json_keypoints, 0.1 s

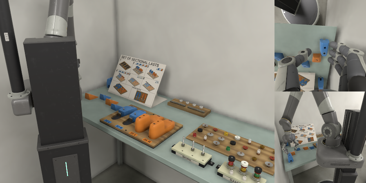R 430 -96 147, 0 0 -100, 86 51 0, 58, tips 0 -41 176, 30 39 178, 0 40 178, -30 39 178. Base. Camera -1132 -25 709, 88 -29 -38, -31 -95 1
{"arm": {"points": [429.6, -96.2, 267.1, 396.7, -115.7, 146.9, 463.4, -76.1, 147.3], "thumb": [0.0, -41.3, 176.0], "index": [30.3, 38.5, 177.8], "middle": [0.0, 39.6, 178.2], "ring": [-30.3, 39.0, 178.1]}, "base": [0.0, 0.0, 0.000]}

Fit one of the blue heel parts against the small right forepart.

{"arm": {"points": [449.3, -100.8, 253.0, 416.3, -120.3, 132.9, 483.0, -80.6, 133.2], "thumb": [0.0, -41.2, 176.1], "index": [30.3, 38.2, 177.9], "middle": [0.0, 39.0, 177.5], "ring": [-30.3, 38.9, 178.1]}}
